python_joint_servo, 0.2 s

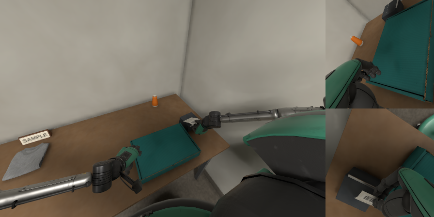R joints 69 88 -109 114 36 -39 -116, 406 -440 150, 90 -15 -41, -42 1 -91, 0, tips 15 40 124, 24 50 125, 6 52 124, -10 43 55, -22 42 50. L joints 73 38 -113 124 16 -54 64, 333 -5 151, 14 6 -99, -66 75 -5, 78, tips 15 -3 125, 21 -94 126, 4 -96 125, -12 -96 121, -28 -97 106. Torso joints 422. Base. Head -26 41. Camera 78 -37 689, 67 -33 -66, -43 -90 0
right.servo_j([1.199, 1.541, -1.896, 1.993, 0.633, -0.674, -2.030])
right.gripper.move(0.000)
right.move_thumb(0.015, 0.040, 0.124)
right.move_index(0.024, 0.050, 0.125)
right.move_middle(0.006, 0.052, 0.124)
right.move_ring(-0.010, 0.043, 0.055)
right.move_little(-0.022, 0.042, 0.050)
left.servo_j([1.275, 0.656, -1.980, 2.156, 0.283, -0.938, 1.115])
left.gripper.move(0.078)
left.move_thumb(0.015, -0.003, 0.125)
left.move_index(0.021, -0.094, 0.126)
left.move_middle(0.004, -0.096, 0.125)
left.move_ring(-0.012, -0.096, 0.121)
left.move_little(-0.028, -0.097, 0.106)
torso.move(0.422)
base.move(0.000, 0.000, 0.000)
head.move(-0.449, 0.719)

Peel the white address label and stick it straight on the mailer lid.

right.servo_j([1.181, 1.521, -1.890, 2.075, 0.552, -0.754, -1.918])
right.move_thumb(0.017, 0.053, 0.120)
right.move_index(0.022, 0.043, 0.121)
right.move_middle(0.006, 0.046, 0.121)
right.move_ring(-0.010, 0.044, 0.055)
right.move_little(-0.021, 0.042, 0.051)
left.servo_j([1.333, 0.649, -1.989, 2.113, 0.408, -0.844, 1.019])
left.gripper.move(0.084)
left.move_thumb(0.015, 0.003, 0.125)
left.move_index(0.021, -0.096, 0.126)
left.move_little(-0.028, -0.097, 0.107)
